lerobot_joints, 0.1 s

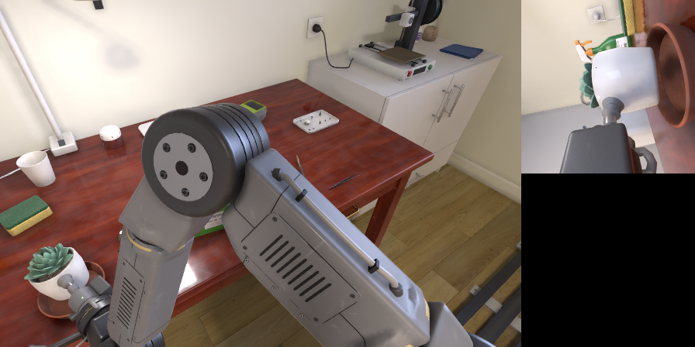R joints -16 54 27 119 12 -84 67, 534 319 87, 94 35 0, 0 0 -100, 0. Torso joints 394. Base. Camera 105 187 582, 63 -42 -65, -55 -83 1
{"j1.pos": -16.1, "j2.pos": 53.8, "j3.pos": 26.7, "j4.pos": 119.1, "j5.pos": 11.7, "j6.pos": -84.2, "j7.pos": 66.9, "grip.pos": 0, "t1.pos": 393.5, "forward.pos": 0.0, "left.pos": 0.0, "turn_left.pos": 0.0}

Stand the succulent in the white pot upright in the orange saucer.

{"j1.pos": -16.6, "j2.pos": 56.1, "j3.pos": 26.0, "j4.pos": 118.4, "j5.pos": 10.7, "j6.pos": -86.2, "j7.pos": 67.2, "grip.pos": 0, "t1.pos": 393.6, "forward.pos": 0.0, "left.pos": 0.0, "turn_left.pos": 0.0}
